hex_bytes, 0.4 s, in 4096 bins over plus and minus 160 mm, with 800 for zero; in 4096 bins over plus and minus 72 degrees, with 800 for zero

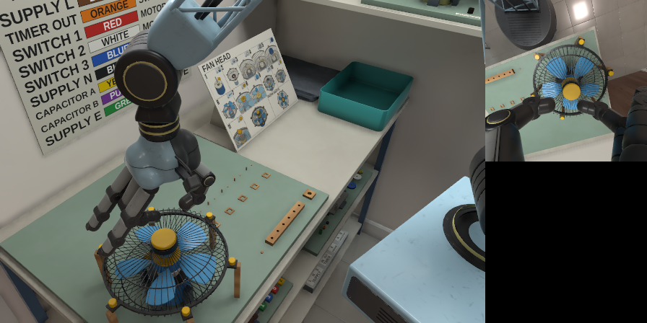R -120 497 472, -1 100 0, -84 -1 -54, 36, tips 0 -30 159, 30 122 159, 0 29 160, -30 125 157. Base. Camera 763, 1 63 78, 100 -2 0

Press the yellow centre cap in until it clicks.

97E61F6498068027FF8EA8007638B28008008008008A68CB800800800800800800
